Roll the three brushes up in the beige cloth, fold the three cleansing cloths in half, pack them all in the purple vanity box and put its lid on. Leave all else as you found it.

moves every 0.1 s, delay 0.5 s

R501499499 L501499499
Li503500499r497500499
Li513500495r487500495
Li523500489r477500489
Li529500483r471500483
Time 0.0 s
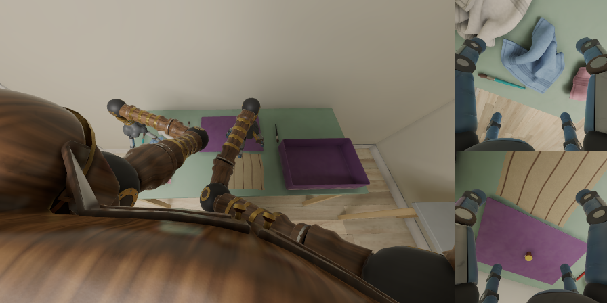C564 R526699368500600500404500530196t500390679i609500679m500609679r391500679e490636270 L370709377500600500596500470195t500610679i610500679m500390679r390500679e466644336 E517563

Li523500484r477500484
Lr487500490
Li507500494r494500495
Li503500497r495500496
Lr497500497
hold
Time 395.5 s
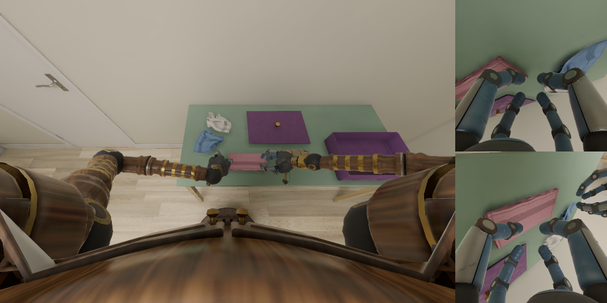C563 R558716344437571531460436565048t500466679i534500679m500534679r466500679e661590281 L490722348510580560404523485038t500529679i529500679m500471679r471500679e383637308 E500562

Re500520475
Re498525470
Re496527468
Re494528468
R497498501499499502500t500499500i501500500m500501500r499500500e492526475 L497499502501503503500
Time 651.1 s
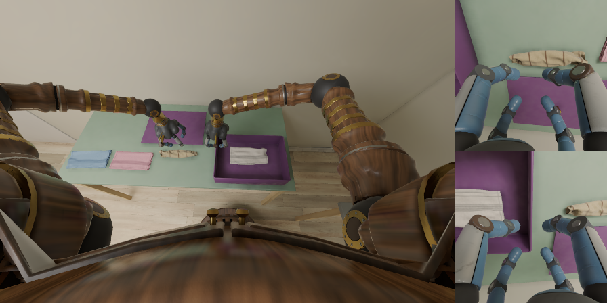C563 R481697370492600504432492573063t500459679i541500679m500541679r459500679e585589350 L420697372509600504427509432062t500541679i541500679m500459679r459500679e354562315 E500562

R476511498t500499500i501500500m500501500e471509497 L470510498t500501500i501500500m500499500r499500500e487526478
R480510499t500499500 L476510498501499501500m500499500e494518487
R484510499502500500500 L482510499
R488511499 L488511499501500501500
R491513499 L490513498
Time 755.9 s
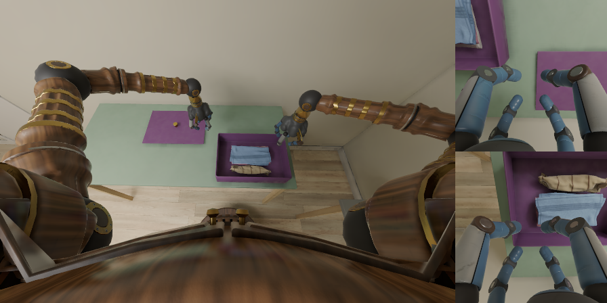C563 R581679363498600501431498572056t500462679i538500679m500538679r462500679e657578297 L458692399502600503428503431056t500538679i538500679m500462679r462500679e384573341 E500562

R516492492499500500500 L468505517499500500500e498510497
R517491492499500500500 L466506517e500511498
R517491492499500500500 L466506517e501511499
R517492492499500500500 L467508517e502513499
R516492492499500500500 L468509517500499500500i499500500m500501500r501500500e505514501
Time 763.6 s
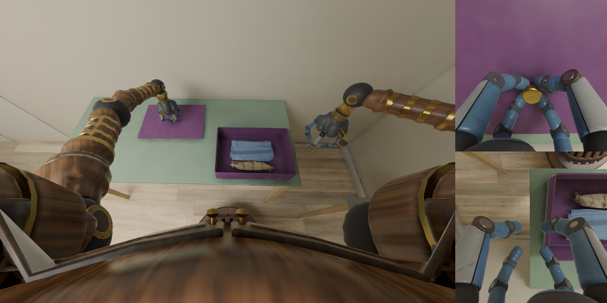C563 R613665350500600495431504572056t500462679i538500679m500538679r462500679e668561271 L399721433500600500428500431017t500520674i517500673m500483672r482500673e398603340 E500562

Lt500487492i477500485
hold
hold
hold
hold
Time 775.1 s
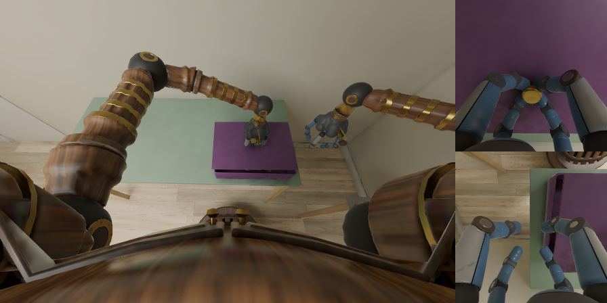C563 R612665350500600495431504572056t500462679i538500679m500538679r462500679e667561272 L537686361502600500428501431016t500519674i517501673m500483673r482501674e438575355 E500562

L499498498
hold
hold
hold
hold
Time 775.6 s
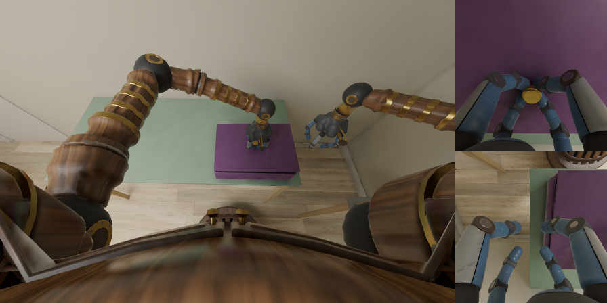C563 R612665350500600495431504572056t500462679i538500679m500538679r462500679e667561272 L539688359502600500428501431016t500519674i517501673m500483673r482501674e442576355 E500562

L499499500
L498500500
hold
hold
L499498499
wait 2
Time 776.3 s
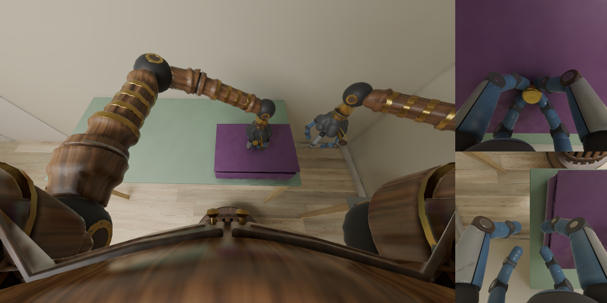C563 R612665350500600495431504572056t500462679i538500679m500538679r462500679e667561272 L539688359502600500428502431016t500519674i517501673m500483673r482501674e442576355 E500562

L499499499
L499501499
L498502499
L498503500501500501500
L499504500
L499504499
L499503498
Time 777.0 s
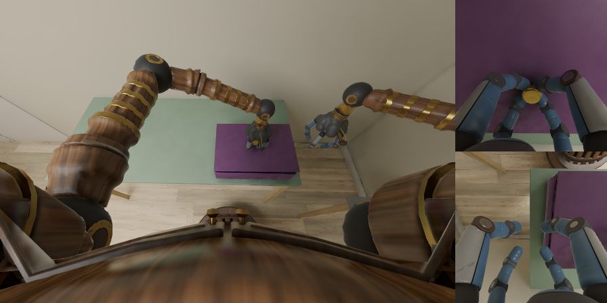C563 R612665350500600495431504572056t500462679i538500679m500538679r462500679e667561272 L539689360502600500428502431016t500519674i517501673m500483673r482501674e442576355 E500562

L499503499
L499502499
L499502499
L499502499
L499502499
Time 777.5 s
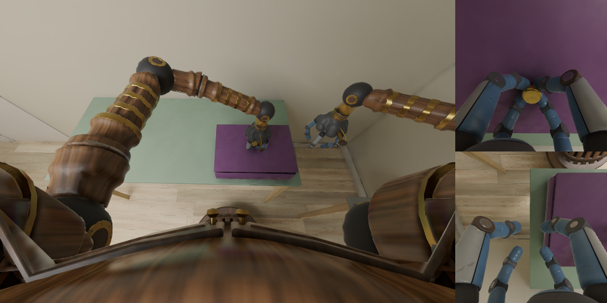C563 R612665350500600495431504572056t500462679i538500679m500538679r462500679e667561271 L539692360501600501428501431016t500519674i517501673m500483673r482501674e443578355 E500562

L499502499
L499502499
L499501499
L499501498
L499501498
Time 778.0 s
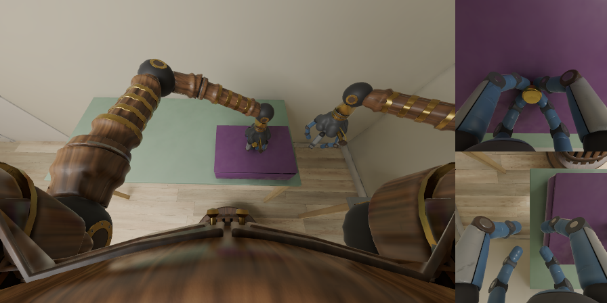C563 R612665350500600495431504572056t500462679i538500679m500538679r462500679e667561272 L539694360501600501428501431016t500519674i517501673m500483673r482501674e443580355 E500562

L499500499
L499499499
L499499499
hold
hold
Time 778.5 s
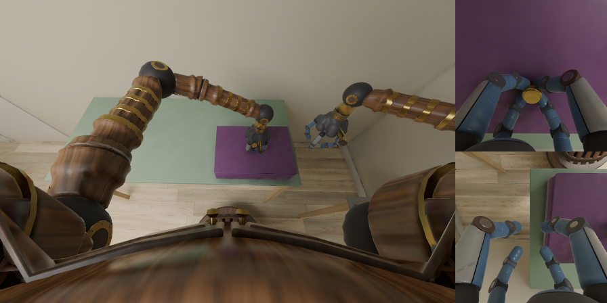C563 R612665350500600495431504572056t500462679i538500679m500538679r462500679e667561272 L539696360501600501428501431016t500519674i517501673m500484673r482501674e443581354 E500562

hold
L499499499
L499500499
L499501498
L499501498
L499502498
hold
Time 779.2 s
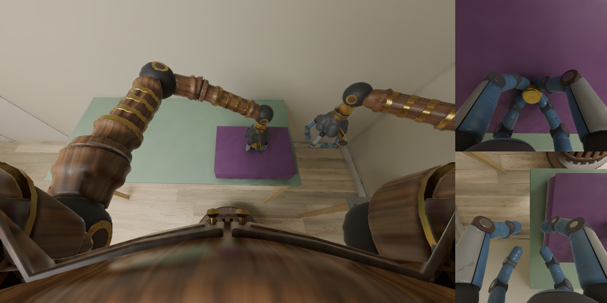C563 R612665350500600495431504572056t500462679i538500679m500538679r462500679e667561272 L539696360501600501428501431016t500519674i517501673m500484673r482501674e443581354 E500562

L499503498
Le505500500
hold
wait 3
L499504498
L499505498
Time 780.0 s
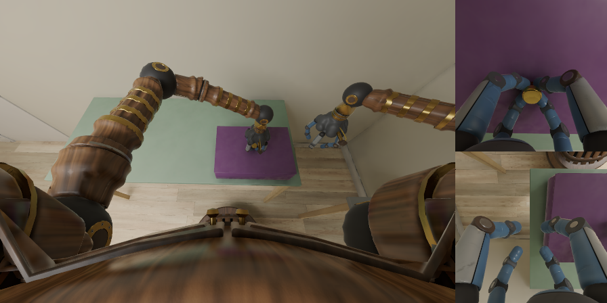C563 R612665350500600495431504572056t500462679i538500679m500538679r462500679e667561272 L539697360501600501428501431016t500519674i517501673m500484672r482501673e444581355 E500562

L499506498
L499507498
hold
L499507498t500486492i477499485m500520487r524499485
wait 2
L499506498
L499505498
L499503498
L499501498
L499499498
L499498498
hold
L499498499
L499497499
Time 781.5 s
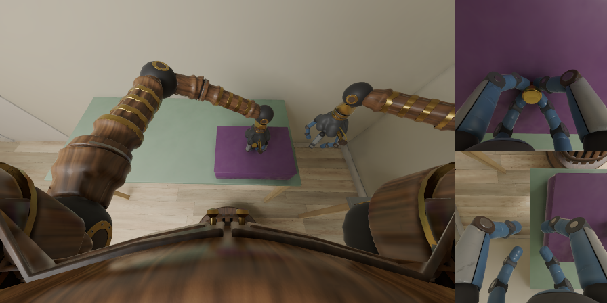C563 R612665351500600495431504572056t500462679i538500679m500538679r462500679e667561272 L539697361501600501428501431016t500519674i517501673m500484672r482500673e444581355 E500562

hold
hold
L499498499
hold
hold
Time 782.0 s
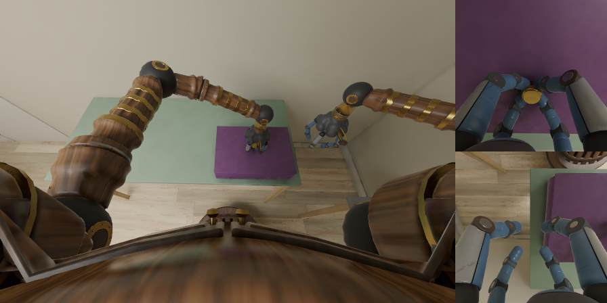C563 R612665350500600495431504572056t500462679i538500679m500538679r462500679e667561271 L539696360501600501428501431016t500519674i517500673m500483673r482500673e444581354 E500562

hold
L499497499t500487492i478500486m500520487r522500486
Lt500489494i481500488m500518489r520500488
L499499499t500492496i486500492m500513493r515500492
L499499498t500497498i495500497m500505497r505500497
Lt500500499i500500499m500500499r500500499
L499497499t500501500i501500500m500499500r499500500
Lt500501500r499500500
hold
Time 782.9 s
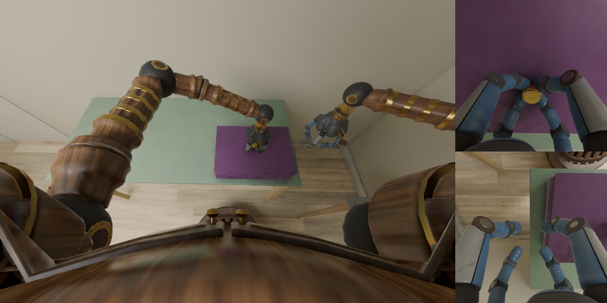C563 R612665350500600495431504572056t500462679i538500679m500538679r462500679e667561271 L539696360501600501428501431017t500519674i517501673m500483673r482500674e444581355 E500562

Lt500501499i501500499m500499499r499500499
Lt500503499i503500499m500497499r498500499
Lm500497499r497500499
Li502500500
L499497498t500504501i506500501m500494500r494500501
Lt500507503i511499503m500489503r490500503
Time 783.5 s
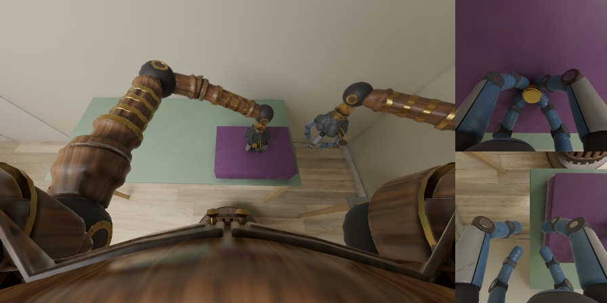C563 R612665350500600495431504572056t500462679i538500679m500538679r462500679e667561271 L539696360501600501428501431021t500522675i519501674m500481674r479500674e443581355 E500562

Lt500510504i513499504m500485505r486499504
L499498499t500509504i511500504
Lt500507502i507500502r493500502
L499496499t500505501i504500501m500497501
L499495499t500504500i504500501m500497501r498500501
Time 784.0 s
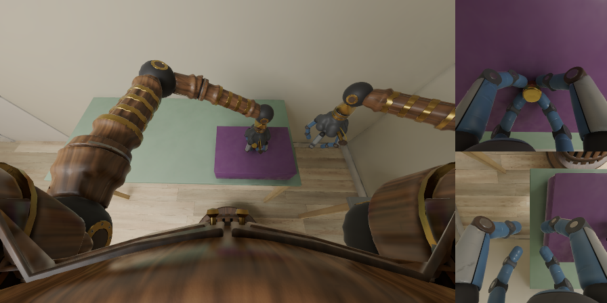C563 R612665350500600495431504572056t500462679i538500679m500538679r462500679e667561271 L539695360501600501428501431032t500527674i525501674m500475673r473500674e443580355 E500562

L499492499
L499490499t500502500i503500500m500497500r498500500
L499488499499500501500r498500500
L498487499t500502500i502500500m500498500r497500500e504491501
L499487499
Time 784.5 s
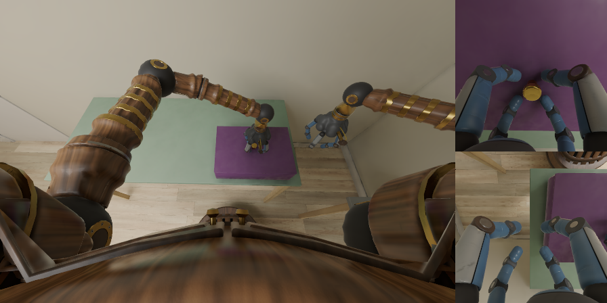C563 R612665350500600495431504572056t500462679i538500679m500538679r462500679e667561272 L539694360501600501428501431058t500539679i538500678m500462678r461500678e443580355 E500562

L499486498
L497484497
L494482497t500501500i501500500m500499500
L491479494
L489476491m500499500e489486501
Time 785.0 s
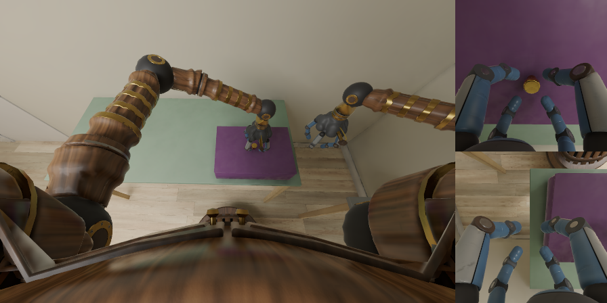C563 R612665350500600495431504572056t500462679i538500679m500538679r462500679e667561272 L539689360500600500428500431064t500542679i542500679m500458679r458500679e443577355 E500562

L487473490e488482501
L485473490t500501500i501500500m500499500r499500500e488481501
L485474489
L485474490
L486476490
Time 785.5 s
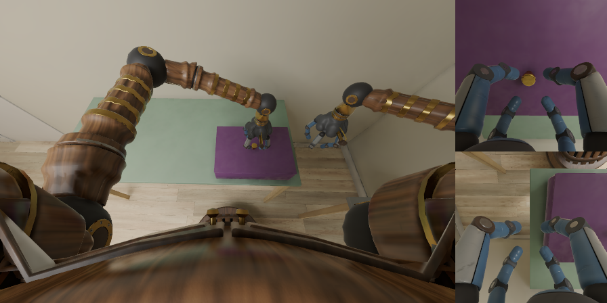C563 R612665350500600495431504572056t500462679i538500679m500538679r462500679e667561272 L536679358500600500428500431066t500543679i543500679m500457679r457500679e439572356 E500562

L487481491i501500500m500499500r499500500
L491487493
L494491496
L497495497
hold
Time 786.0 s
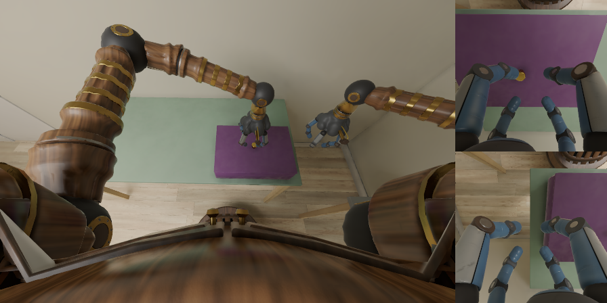C563 R612663350500600495431504572056t500462679i538500679m500538679r462500679e667560271 L529663353501600501428501431068t500544679i544500679m500456679r456500679e431559356 E500562

hold
L496499499t500502500i501500500m500498500r499500500
L491499498t500503500i503500500m500497500r497500500e496498500
L485499498e490496499
L479499498t500502500i503500500m500498500r497500500e483498498
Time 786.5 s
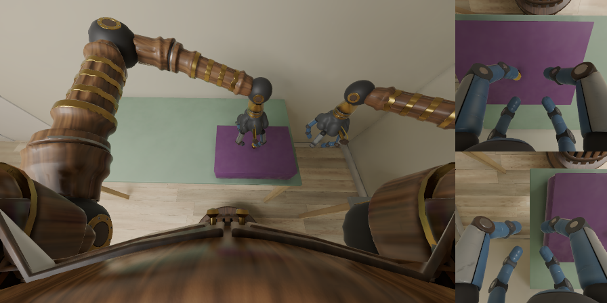C563 R612663350500600495431504572056t500462679i538500679m500538679r462500679e667560271 L526658351500600500428500431069t500544679i545500679m500456679r455500679e426555355 E500562

L473500497t500502500m500498500e477500496
L468498497t500503500i502500500m500497500r498500500e472496494
L463498497t500502500i502500500r498500500e468494492
L461496497t500502500i503500500m500498500r497500500e466493491
L457498496i502500500r498500500e464495489
L455499496t500502500i502500500m500498500r497500500e461495486
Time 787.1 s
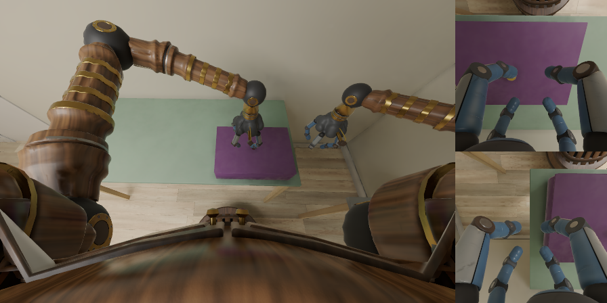C563 R612667350500600495431504572056t500462679i538500679m500538679r462500679e667562272 L520661351500600500428500431075t500547679i547500679m500453679r453500679e421557355 E500562

L453499496t500502500r498500500e460494483
L451498496t500503500i502500500m500497500r498500500e459493480
L451497496i502500500e457492477
L451498496t500502500i503500500m500497500r498500500e459493475
L452498497r498500500e462491474
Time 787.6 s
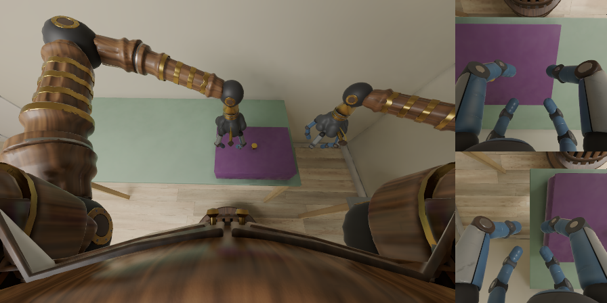C563 R612666350500600495431504572056t500462679i538500679m500538679r462500679e667562272 L500660350500600500428500431081t500550679i551500679m500450679r449500679e402553350 E500562

L454498497t500502500i503500500m500498500r497500500e464491473
L456498496t500502500m500498500e469492473
L459498497t500502500i502500500m500498500r498500500e471492473
L463499497t500502500i502500500m500498500r498500500e475493475
L466499497t500502500i502500500m500498500r498500500e479494477
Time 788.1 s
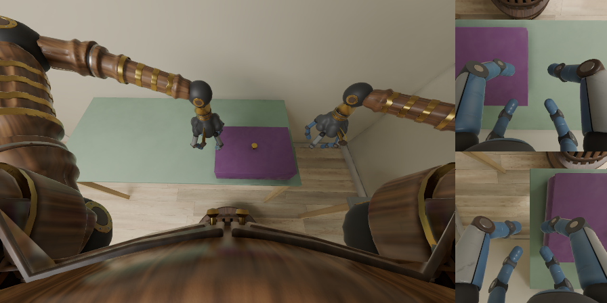C563 R613665350500600495431504572056t500462679i538500679m500538679r462500679e668561271 L475658348501600500428501431088t500554679i553500679m500447679r447500679e378548338 E500562

L472499497t500502500i502500500m500498500r498500500e482495480
L478499498t500502500i502500500m500498500r498500500e487496485
L484499498t500502500i502500500m500498500r498500500
L490499499
L495499499
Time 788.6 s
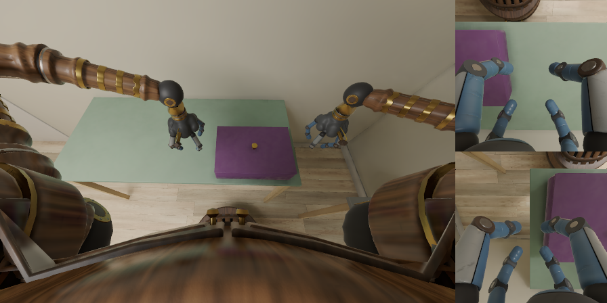C563 R613665350500600495431504572056t500462679i538500679m500538679r462500679e668561272 L452657347501600500428501431093t500556679i556500679m500444679r444500679e361543322 E500562

L498499499
hold
hold
hold
hold
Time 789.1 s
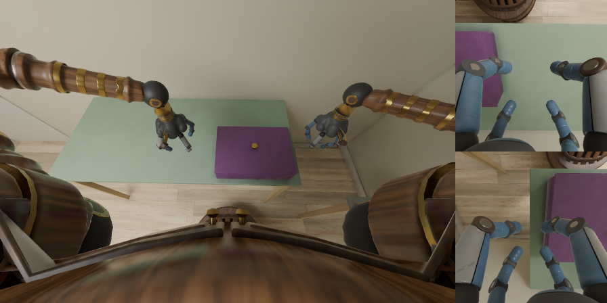C563 R613665351500600495431504572056t500462679i538500679m500538679r462500679e668562272 L442657347500600500428500431099t500559679i559500679m500441679r441500679e354541314 E500562

hold
hold
hold
hold
hold
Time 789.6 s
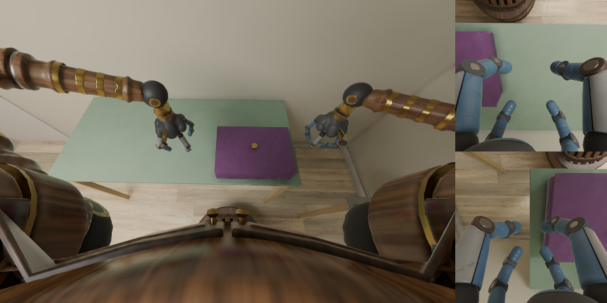C563 R613665351500600495431504572056t500462679i538500679m500538679r462500679e668561272 L441657346500600500428500431099t500560679i559500679m500441679r441500679e353541314 E500562

hold
hold
hold
hold
hold
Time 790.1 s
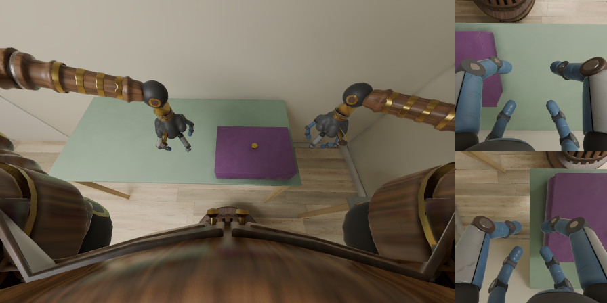C563 R613665351500600495431504572056t500462679i538500679m500538679r462500679e668561272 L441657346500600500428500431099t500560679i559500679m500441679r441500679e353541314 E500562

done
